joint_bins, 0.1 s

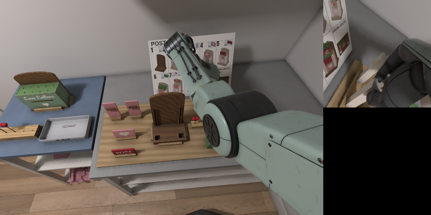R joints 2 42 43 -37 -93 104, 710 -147 962, 2 -2 -100, -25 -97 1, 5, tips 20 39 148, 21 74 149, 8 53 79, -13 49 71. Torso joints 815. Base. Camera 283 143 1506, 56 -12 -82, -28 -96 -5

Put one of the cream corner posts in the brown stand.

128 126 137 128 123 123 0 128 128 128 128 128 128 128 128 128 128 128 127 128 128 128 128
